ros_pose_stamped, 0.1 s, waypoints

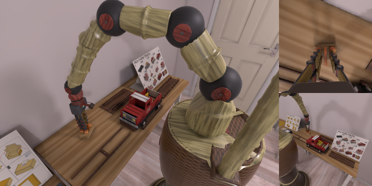R 667 7 83, 0 0 -100, 14 -99 0, 26. Base. Camera 160 497 799, 25 -76 -60, -95 -32 1
pose: {position: {x: 0.6670, y: 0.0070, z: 0.0828}, orientation: {x: -0.998, y: -0.070, z: -0.001, w: 0.002}}
gripper: {position: 0.0261}
base: {forward: 0.0000, left: 0.0000, turn_left: 0.000}

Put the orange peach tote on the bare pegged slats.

pose: {position: {x: 0.6680, y: 0.0065, z: 0.0821}, orientation: {x: -0.998, y: -0.070, z: 0.000, w: 0.002}}
gripper: {position: 0.0001}
base: {forward: 0.0002, left: 0.0007, turn_left: 0.000}
